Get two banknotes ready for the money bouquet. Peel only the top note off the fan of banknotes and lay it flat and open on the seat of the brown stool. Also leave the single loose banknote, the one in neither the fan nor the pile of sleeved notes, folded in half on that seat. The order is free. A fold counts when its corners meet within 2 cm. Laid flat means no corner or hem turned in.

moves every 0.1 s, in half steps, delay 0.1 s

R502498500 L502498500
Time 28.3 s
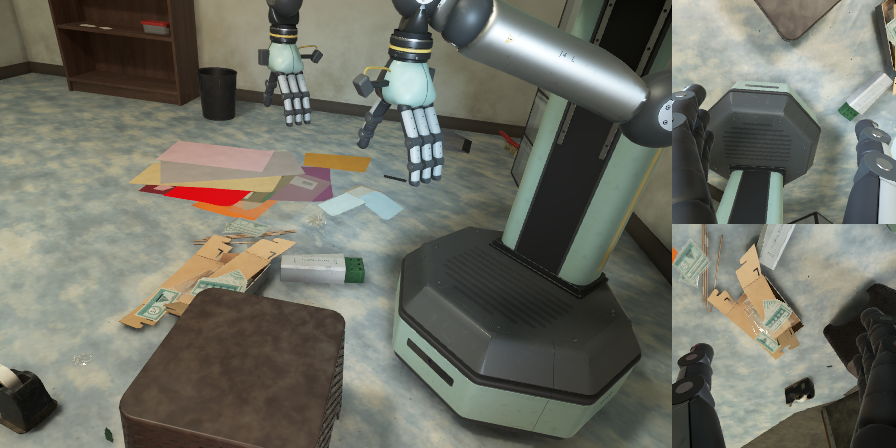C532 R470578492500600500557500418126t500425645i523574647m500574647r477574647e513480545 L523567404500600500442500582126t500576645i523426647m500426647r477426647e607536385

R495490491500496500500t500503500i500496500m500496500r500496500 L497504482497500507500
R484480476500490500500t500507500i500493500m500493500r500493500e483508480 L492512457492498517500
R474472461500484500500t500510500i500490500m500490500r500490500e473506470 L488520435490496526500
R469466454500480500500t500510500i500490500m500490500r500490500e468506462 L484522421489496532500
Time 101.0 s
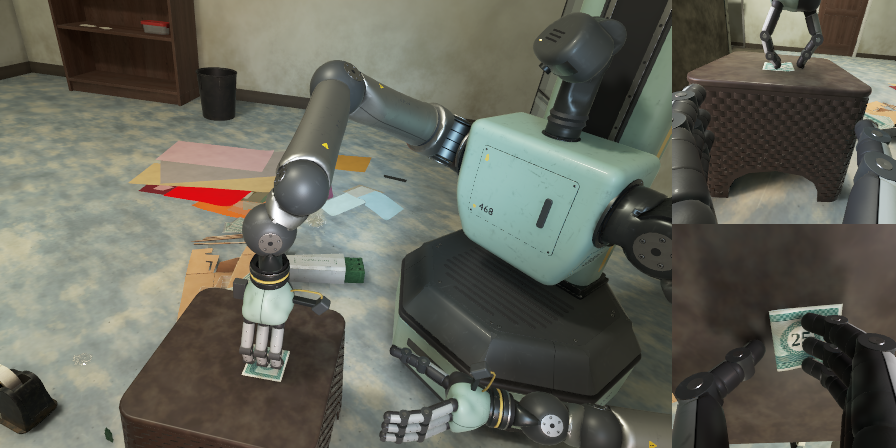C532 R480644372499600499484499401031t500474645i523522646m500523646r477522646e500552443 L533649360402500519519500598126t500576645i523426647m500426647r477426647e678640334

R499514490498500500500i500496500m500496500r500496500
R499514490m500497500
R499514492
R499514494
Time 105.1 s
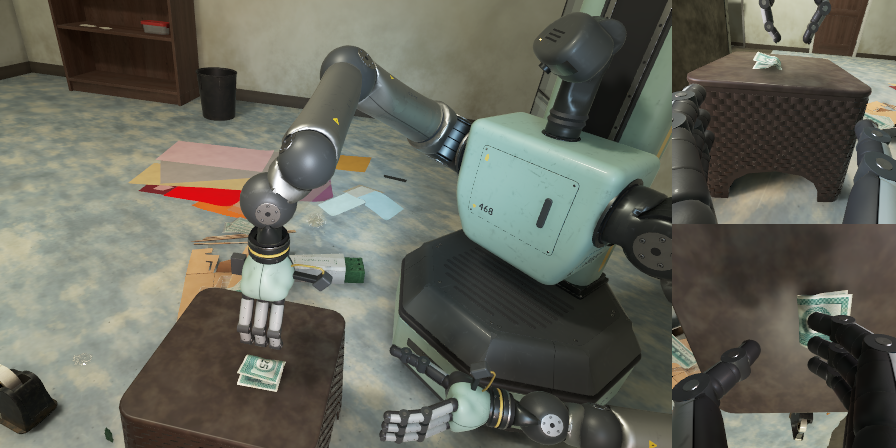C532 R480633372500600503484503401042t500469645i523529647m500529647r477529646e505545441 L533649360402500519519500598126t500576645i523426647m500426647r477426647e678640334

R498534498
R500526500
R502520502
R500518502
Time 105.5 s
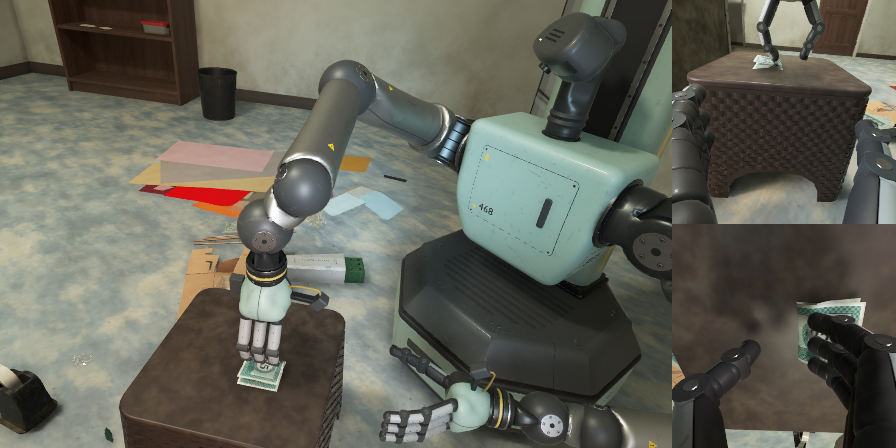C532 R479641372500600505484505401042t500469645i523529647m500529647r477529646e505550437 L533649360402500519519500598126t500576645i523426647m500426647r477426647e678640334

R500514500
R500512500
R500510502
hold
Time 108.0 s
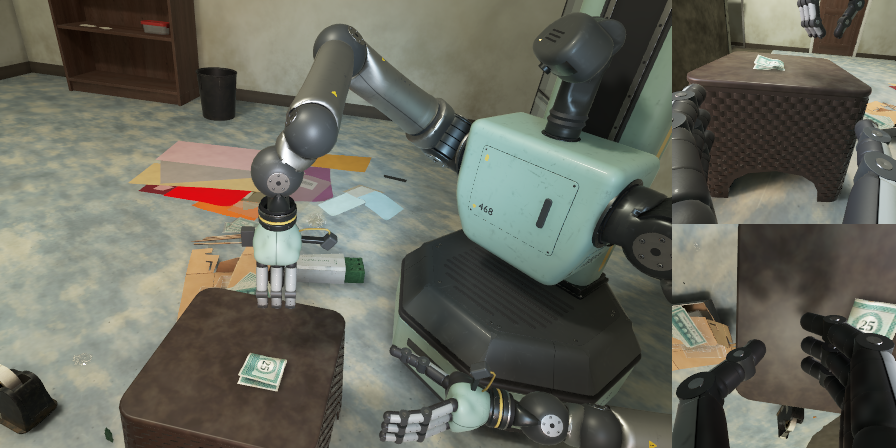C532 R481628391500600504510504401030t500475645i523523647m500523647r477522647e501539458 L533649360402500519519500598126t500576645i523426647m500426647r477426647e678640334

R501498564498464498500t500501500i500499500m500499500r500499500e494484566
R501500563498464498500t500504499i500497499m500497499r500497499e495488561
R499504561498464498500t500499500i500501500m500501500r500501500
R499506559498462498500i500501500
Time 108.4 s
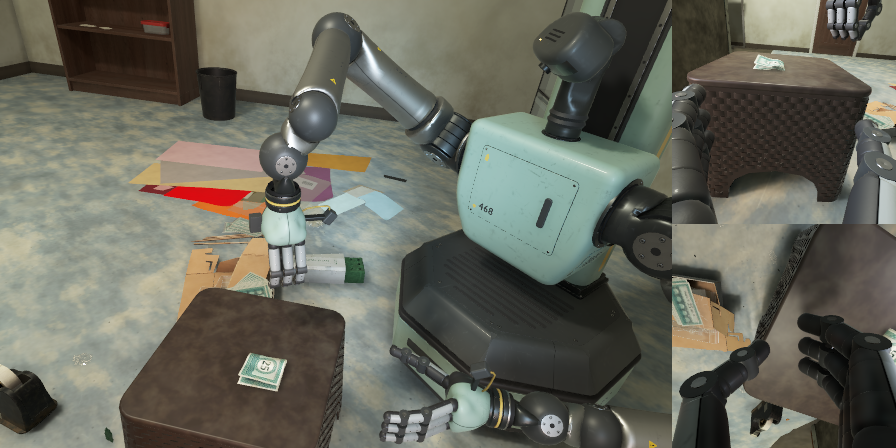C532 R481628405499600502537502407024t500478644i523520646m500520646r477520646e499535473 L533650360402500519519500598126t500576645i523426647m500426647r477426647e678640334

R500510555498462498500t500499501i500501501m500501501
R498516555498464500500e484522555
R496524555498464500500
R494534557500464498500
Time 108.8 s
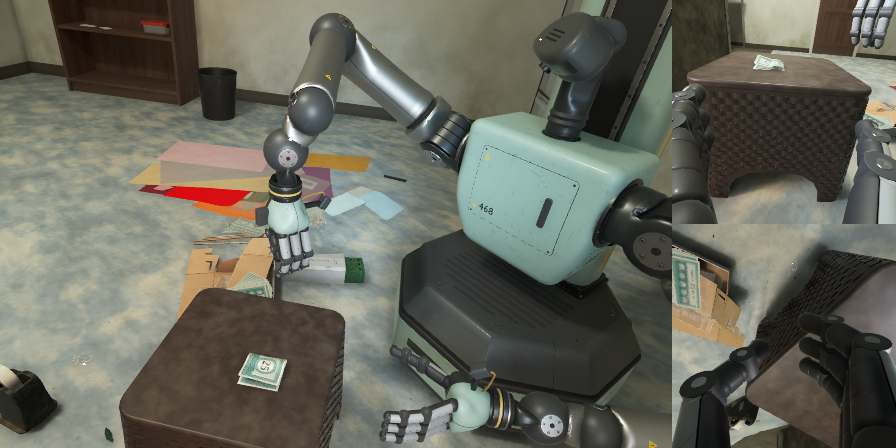C532 R480631417499600500562500421026t500477645i523521647m500521647r477521646e497537486 L533650360402500519519500598126t500576645i523426647m500426647r477426647e678640334

R492542558500464500500e483536549
R490552556500464500500e481546549
R490560552500464500500e484546541
R489564548500462500500e482554539
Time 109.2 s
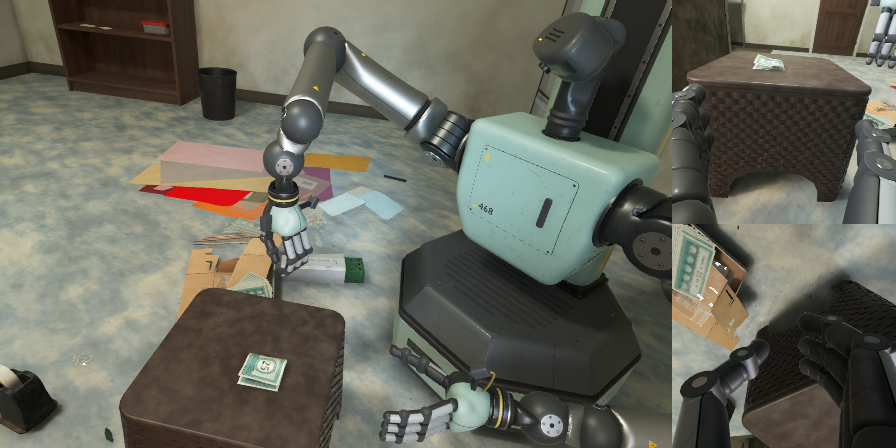C532 R478644431500600500583500444026t500477645i523521647m500521647r477521646e493547500 L533650360402501519519500598126t500576645i523426647m500426647r477426647e678640334

R489568546500462500500e483554537
R489570546500464500500e485558537
R487570546500464502500e489556536
R487568546498464502500e493558537
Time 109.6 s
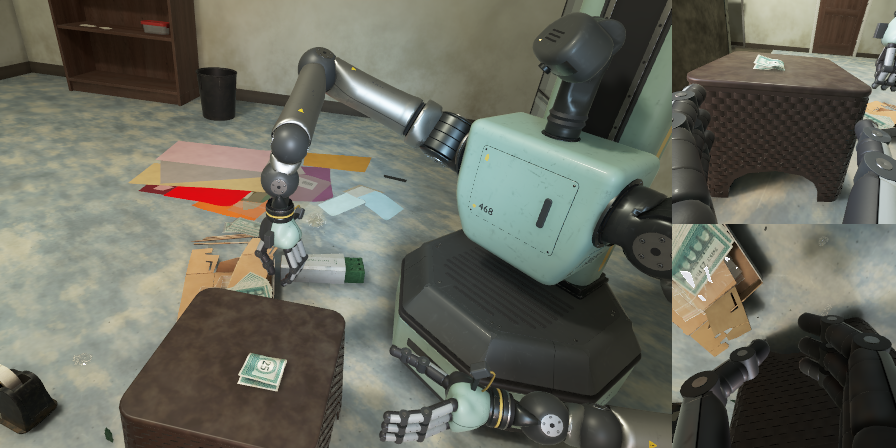C532 R475657440500600500594500466026t500477645i523521647m500521647r477521646e490557506 L533649360402501519519500598126t500576645i523426647m500426647r477426647e678640334

R489570546498462500500e495558537
R487568546500464500500e497558535
R486566544500466502500e500554530
R488562542500468502500e504546530
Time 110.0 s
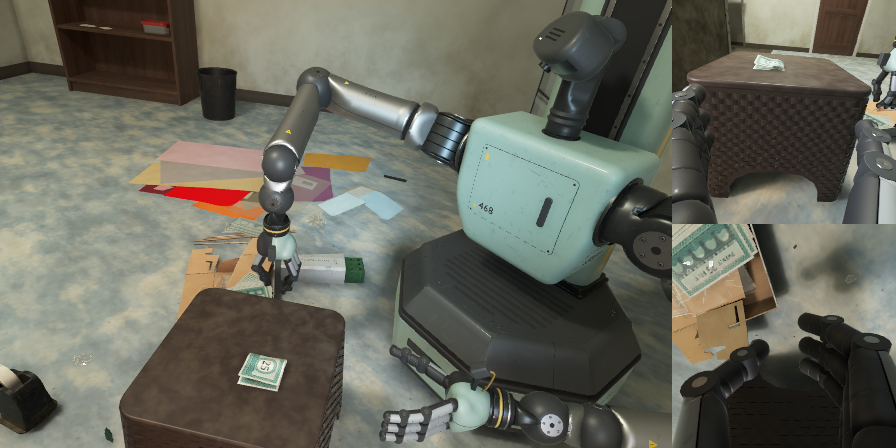C532 R472673450500600500600500494026t500477645i523521647m500521647r477521646e489569514 L533649360402501519519500598126t500576645i523426647m500426647r477426647e678640334

R491548534498472502500e505536521
R493534523500480500500e502528516
R498516512500490500500
hold
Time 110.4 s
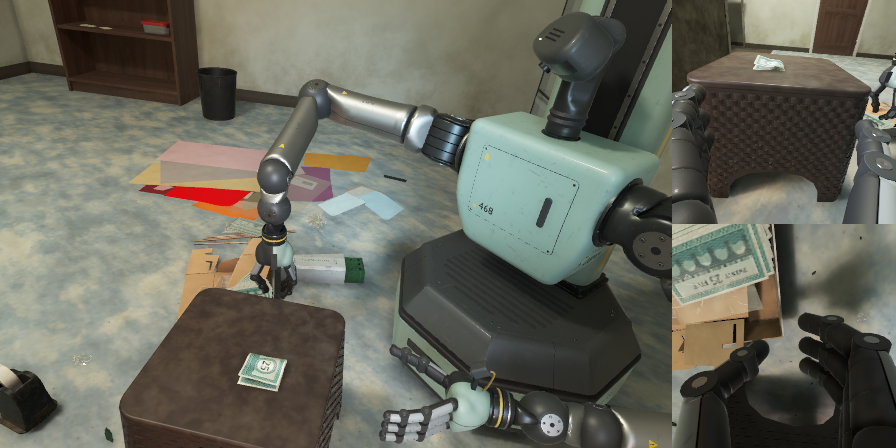C532 R470683457500600500599500512026t500477645i523521647m500521647r477521646e490577519 L533649360402501519519500598126t500576645i523426647m500426647r477426647e678640334

R500498500
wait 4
R502498498
hold
hold
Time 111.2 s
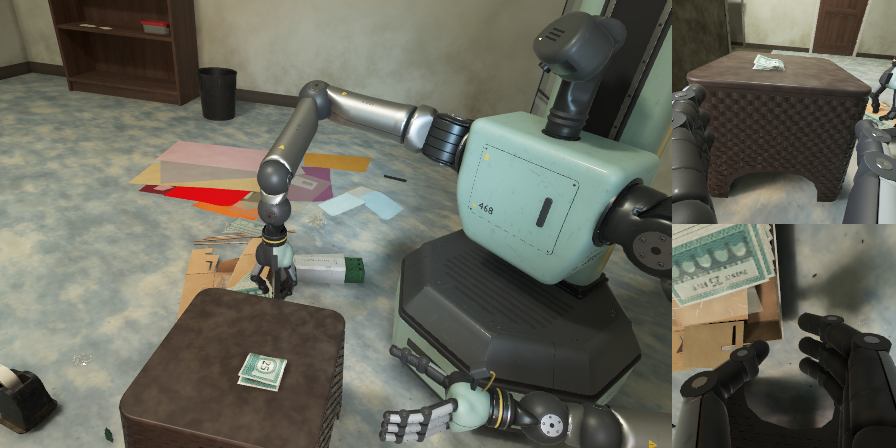C532 R470683457500600500599500512026t500477645i523521647m500521647r477521646e490578519 L533649360402501519519500598126t500576645i523426647m500426647r477426647e678640334

R500498500
hold
R500512500
R498538500e495528497
R498554500e494540489
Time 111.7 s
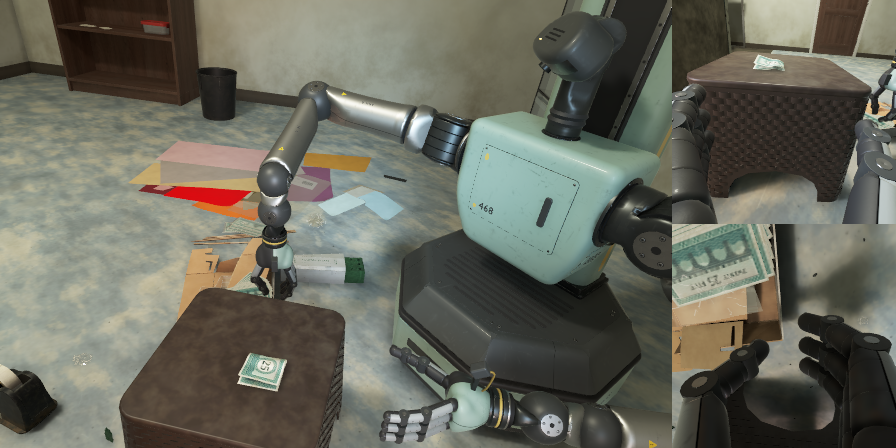C532 R470687456500600500599500512026t500477645i523521647m500521647r477521646e489581519 L533649360402501519519500598126t500576645i523426647m500426647r477426647e678640334

R500556502e494530485
R500546500
R498532500
R500528500
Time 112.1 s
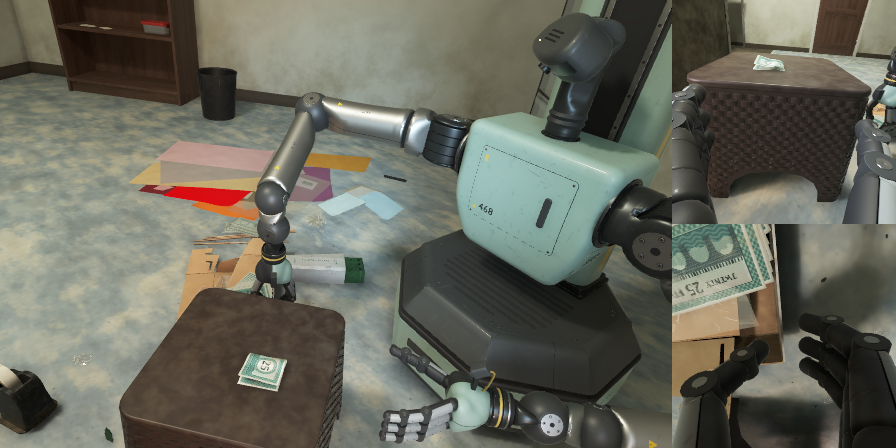C532 R470697456500600500599500512026t500477645i523521647m500521647r477521646e488585516 L533649360402501519519500598126t500576645i523426647m500426647r477426647e678640334

R500524500
R500518502
hold
R500500500
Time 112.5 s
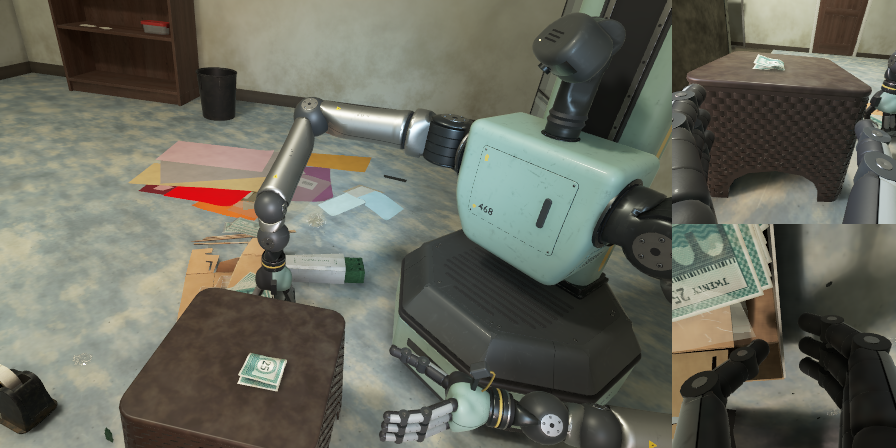C532 R470702457500600500599500512026t500477645i523521647m500521647r477521646e488588515 L533650360402501519519500598126t500576645i523426647m500426647r477426647e678640334

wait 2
Rt500504500i500495500m500496500r500497501
Rt500505500i500494500m500494500r500496501
Rt500505500i500494500m500494500r500495500
Rt500505500i500494500m500494500r500494500
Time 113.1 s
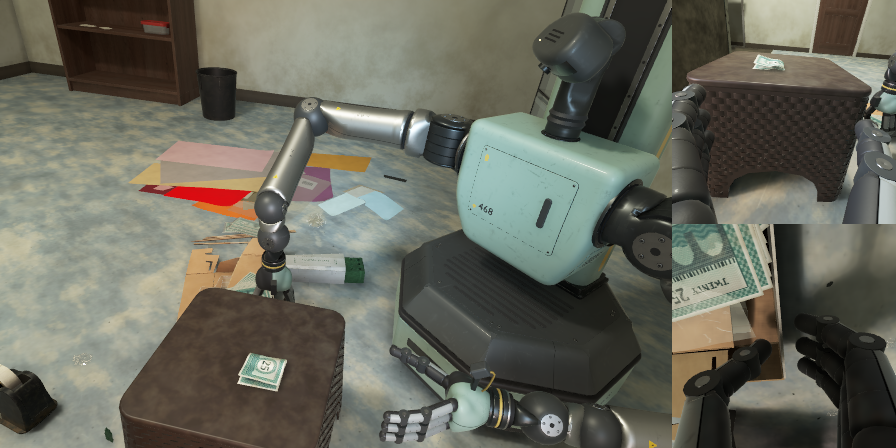C532 R470702457500600500599500512019t500481645i523517647m500517647r477518647e488588515 L533650360402501519519500598126t500576645i523426647m500426647r477426647e678640334

Rt500505500i500494500m500494500r500494500
Rt500505500i500494500m500494500r500494500
Rt500505500i500494500m500494500r500494500
Rt500505500i500494500m500494500r500494500
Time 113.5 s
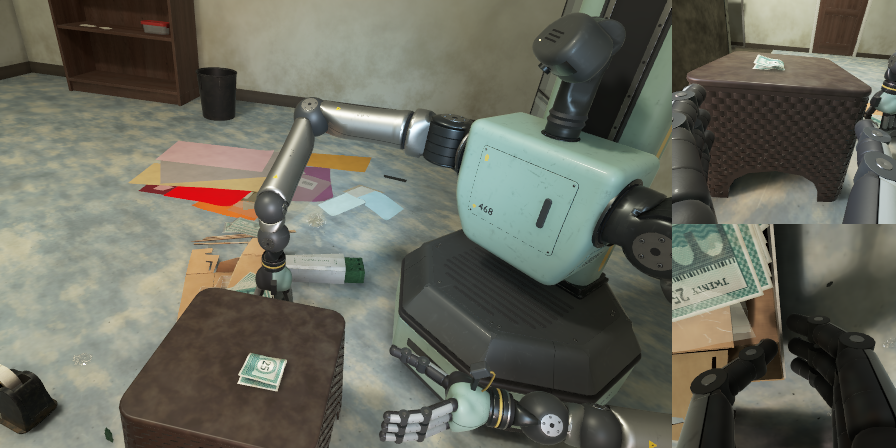C532 R470702457500600500599500512007t500486645i523510647m500511647r477512647e488588515 L533649360402501519519500598126t500576645i523426647m500426647r477426647e678640334

Rt500505500i500494500m500494500r500494500
Rt500505500i500496499m500496499r500495499
Rt500503499r500498499
Rt500507496i500495497m500496497r500497498
R492498497500504500500t500511494i500493496m500494497r500495497
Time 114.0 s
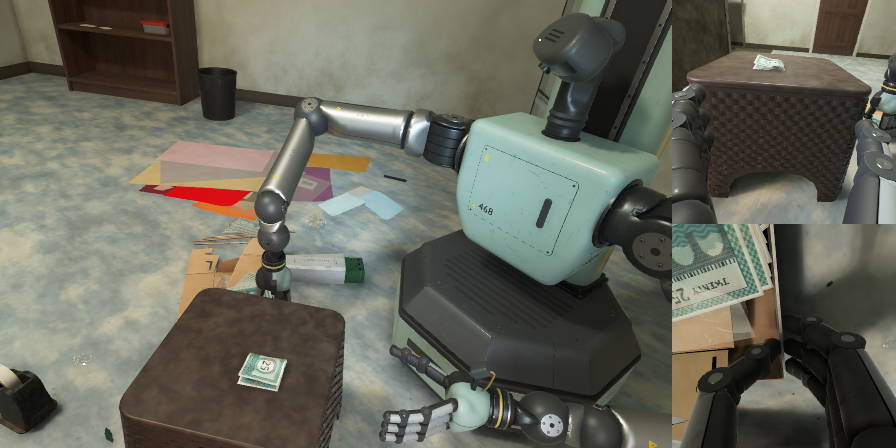C532 R470702457500600500599500512000t500489646i523506647m500506647r477506647e488588515 L533650360402501519519500598126t500576645i523426647m500426647r477426647e678640334

R476498491500512500500t500513493i500492496m500493496r500494497
R466498489500516502500t500512494m500493497
R464498489500518502500i500493497
R464498491500518500500
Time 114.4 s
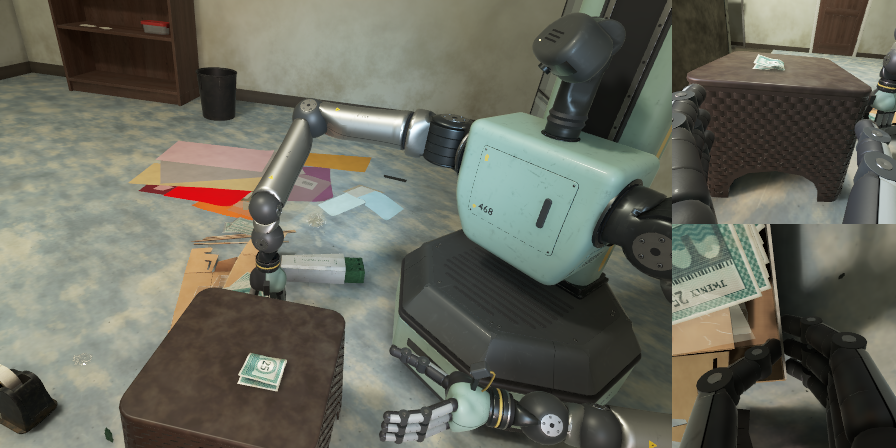C532 R465702455500600500600500505000t500491644i523505646m500505646r477506646e487588513 L533650360402501519519500598126t500576645i523426647m500426647r477426647e678640334

R464498491500518500500
R462498491500518500500
R463498493500518500500
R461498498500520502500
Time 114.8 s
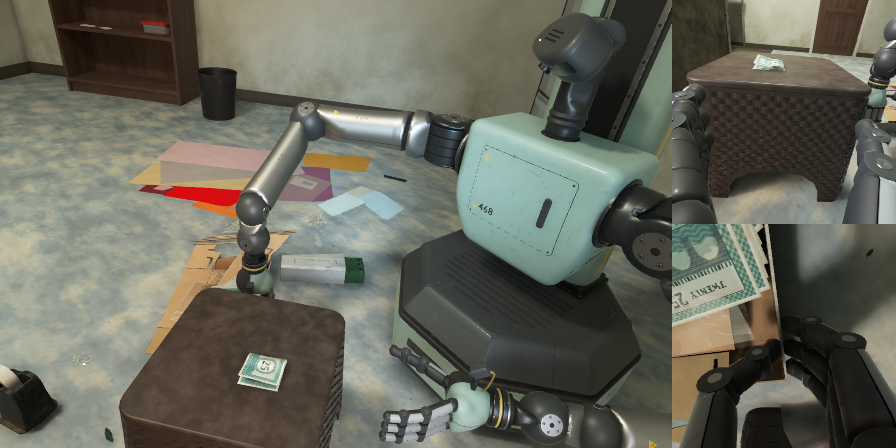C532 R456702453500600500599500489000t500491644i523505646m500505646r477506646e485589507 L533649360402501519519500598126t500576645i523426647m500426647r477426647e678640334

R461498498500520502500
R464498499500518500500e492498475
R462496500500518500500e494496475
R464496499500518502500e495502479
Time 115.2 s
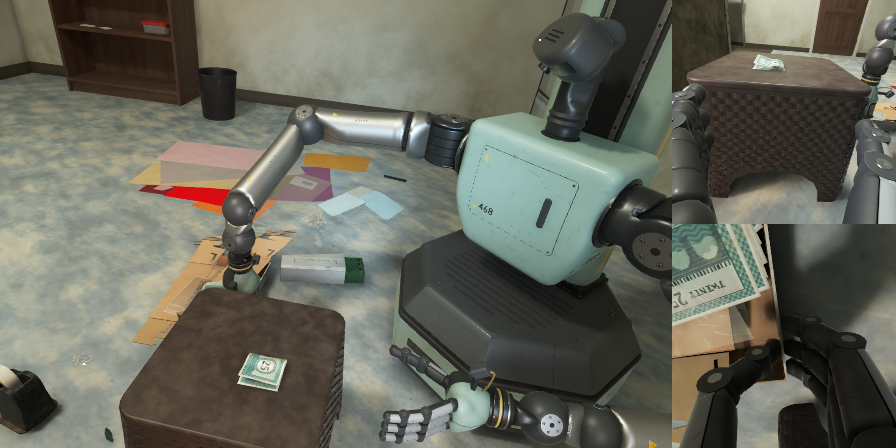C532 R449702453500600500597500477000t500491644i523505646m500505646r477506646e485589504 L533649360402501519519500598126t500576645i523426647m500426647r477426647e678640334

R468498501500516502500e498508484
R472498502500512500500
R480498503500510500500
R488498502
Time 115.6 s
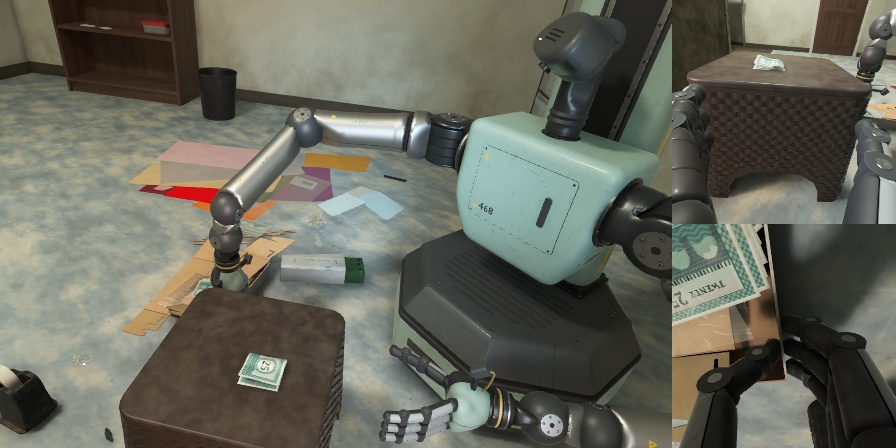C532 R442702453500600500594500465000t500491644i523505646m500505646r477506646e484590500 L533649360402501519519500598126t500576645i523426647m500426647r477426647e678640334

R494498501500504502500
hold
R500498500500500500500
hold
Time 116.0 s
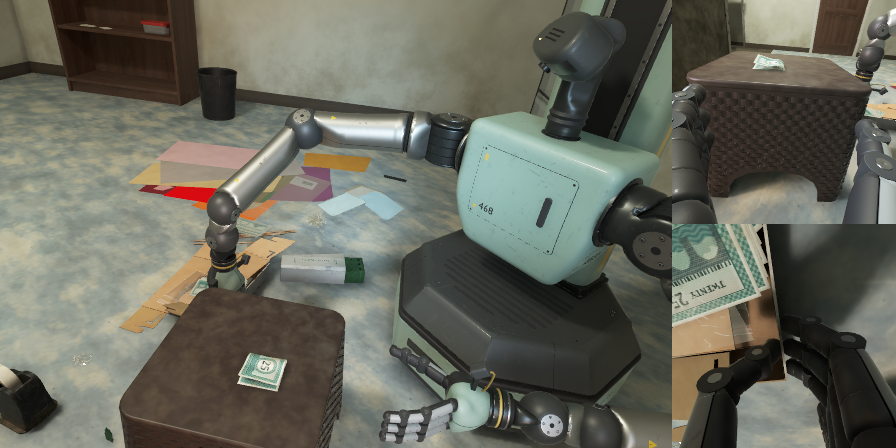C532 R440702453500600500593500462000t500491644i523505646m500505646r477506646e484591500 L533650360402501519519500598126t500576645i523426647m500426647r477426647e678640334

hold
R500496500t500506498i500497499m500497499r500497499
R500494500t500499500i500499500m500499500r500499500
R500494500i500501500m500501500r500501500
R500490500
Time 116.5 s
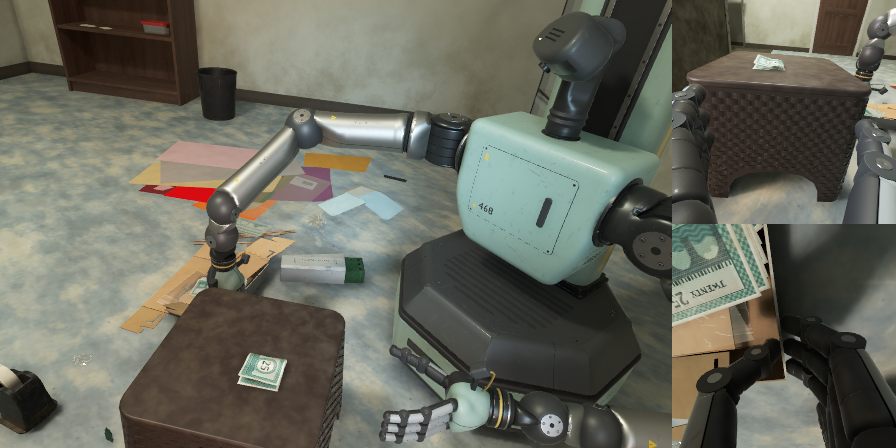C532 R440701453500600500593500463000t500489645i523505647m500506647r477507647e484590500 L533649360402501519519500598126t500576645i523426647m500426647r477426647e678640334

R500468500t500500499i500501500m500501500r500501500
R500444500t500499500i500502500m500502500r500502500
R498434500t500495500i500505500m500505500r500505500
R497438505500502500500t500491500i500511500m500510500r500509500
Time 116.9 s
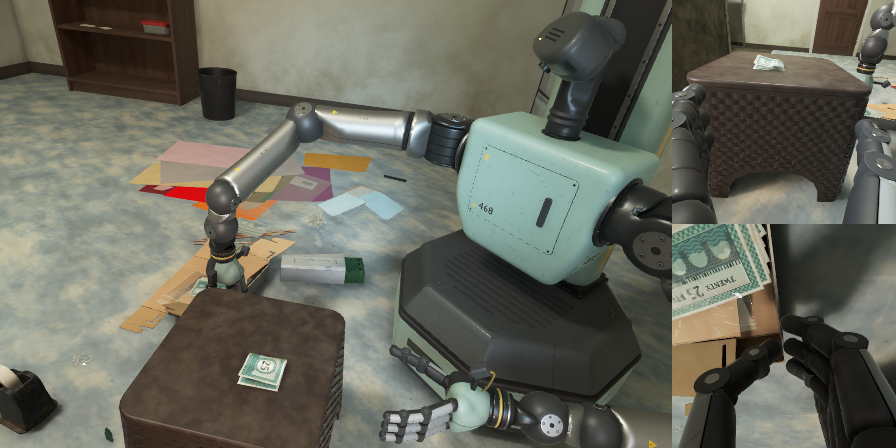C532 R440693453499600500593500463002t500488645i523507647m500508647r477508647e484587502 L533649360402500519519500598126t500576645i523426647m500426647r477426647e678640334

R495452505500508498500t500489500i500513500m500512500r500512500
R491470507500518498500t500488500i500514500m500513500r500513500
R491482507498528498500t500487500i500513500m500513500r500512500
R491486507498532498500t500487500i500512500m500512500r500512500
